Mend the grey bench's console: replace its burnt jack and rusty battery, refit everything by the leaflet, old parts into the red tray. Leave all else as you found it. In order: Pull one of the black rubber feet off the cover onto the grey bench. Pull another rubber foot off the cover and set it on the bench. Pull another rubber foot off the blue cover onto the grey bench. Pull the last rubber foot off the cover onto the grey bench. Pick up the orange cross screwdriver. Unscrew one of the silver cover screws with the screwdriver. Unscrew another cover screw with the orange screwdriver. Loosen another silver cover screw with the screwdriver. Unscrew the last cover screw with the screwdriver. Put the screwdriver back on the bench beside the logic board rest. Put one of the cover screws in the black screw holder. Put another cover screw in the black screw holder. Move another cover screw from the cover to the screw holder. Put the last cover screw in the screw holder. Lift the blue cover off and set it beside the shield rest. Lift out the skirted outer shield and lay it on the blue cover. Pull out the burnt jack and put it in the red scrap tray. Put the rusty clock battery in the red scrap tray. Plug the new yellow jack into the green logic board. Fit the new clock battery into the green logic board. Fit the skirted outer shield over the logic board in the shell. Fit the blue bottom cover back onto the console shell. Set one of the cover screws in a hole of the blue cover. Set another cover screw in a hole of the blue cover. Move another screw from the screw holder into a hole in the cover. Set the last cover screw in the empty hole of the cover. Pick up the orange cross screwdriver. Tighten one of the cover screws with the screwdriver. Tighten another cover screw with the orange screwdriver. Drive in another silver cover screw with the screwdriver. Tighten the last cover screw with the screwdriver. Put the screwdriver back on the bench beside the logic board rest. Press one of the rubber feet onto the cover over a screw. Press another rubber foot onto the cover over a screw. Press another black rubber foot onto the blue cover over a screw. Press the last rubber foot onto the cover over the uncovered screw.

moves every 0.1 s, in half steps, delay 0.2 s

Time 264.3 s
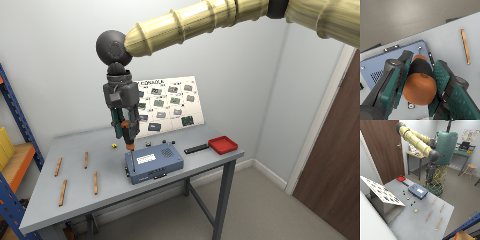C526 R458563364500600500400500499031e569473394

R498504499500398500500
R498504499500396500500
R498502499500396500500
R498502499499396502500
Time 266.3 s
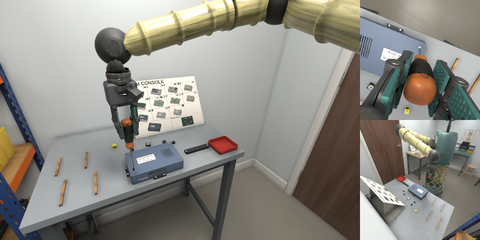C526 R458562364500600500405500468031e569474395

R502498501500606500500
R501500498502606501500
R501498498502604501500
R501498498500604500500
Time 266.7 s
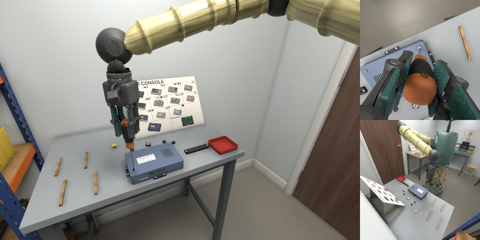C526 R458562364500600499410500544031e569468393

R501498498500604500500
R501500498500604500500
R501498498502604501500
R501498498502606501500
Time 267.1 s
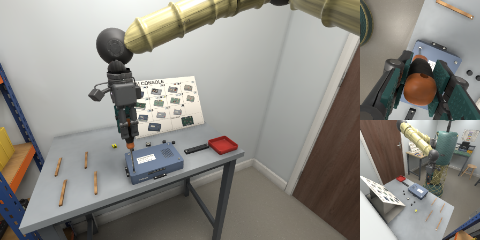C526 R458562364499600500467500594031e567462390

R499498497500604500500
R499498497500604500500
R501498498500606500500
R499498497502608501500
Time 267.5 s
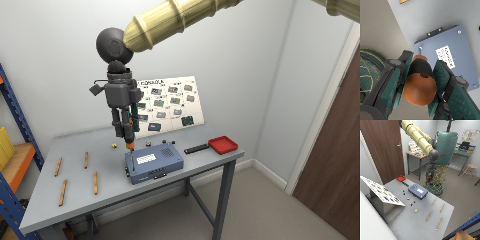C526 R458562364499600500543500590031e565455385

R498498499502608501500
R499500497501610498500
R500504500500610500500
R500510500502610501500
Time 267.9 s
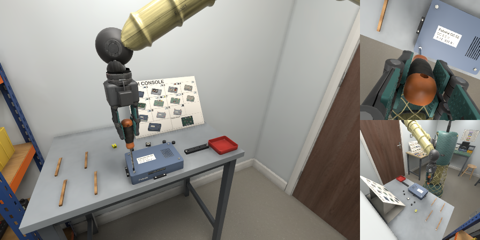C526 R458562363500600501595500531031e561446379

R500512500500592500500
R500508500500510500500
R500508500500428500500
R502508501498392499500
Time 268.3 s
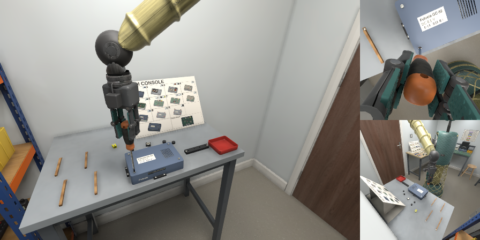C526 R458563363500600501598500480031e558441374

R502508501498388499500
R502508501498388499500
R500508500498388499500
R502508501498388499500
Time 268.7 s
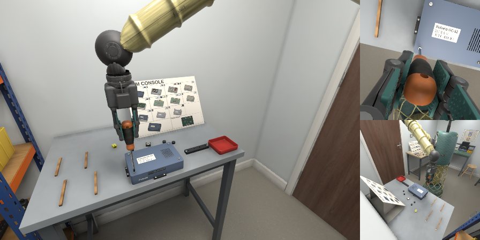C526 R458563363500600501583499556031e562450382

R502508501497388501500
R502508501498390499500
R500508500498392499500
R499508502498392499500
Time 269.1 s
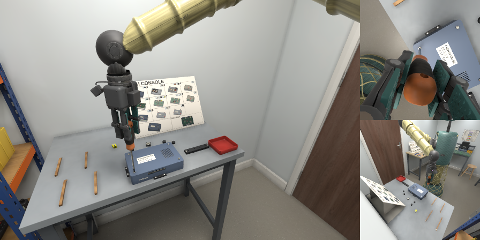C526 R458563364499600501517499599031e565458387

R501508503498392499500
R501508503498392499500
R500508500498394499500
R499508502498394499500
